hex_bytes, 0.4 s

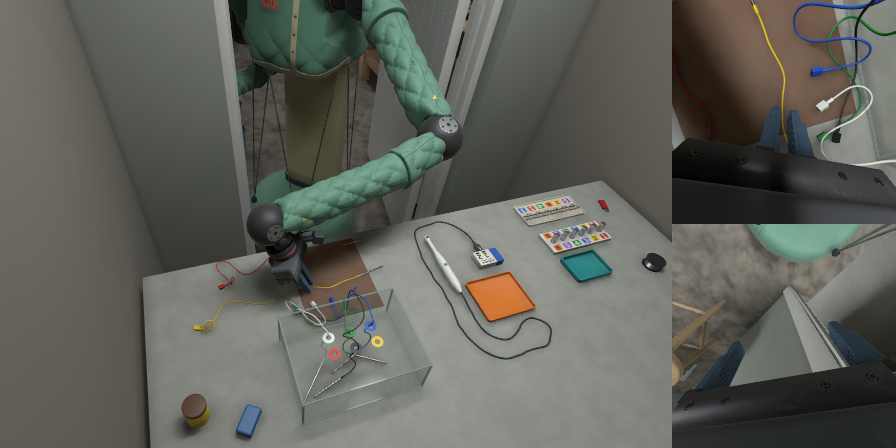R -343 1004 1345, 4 99 -16, 97 -8 -22, 110. L -16 861 616, 41 91 -6, -15 0 -99, 11. Camera 1678, 5 72 69, 100 -6 0

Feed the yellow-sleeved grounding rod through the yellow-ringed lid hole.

8008018008008007FF0008058077FB8008007FFECD
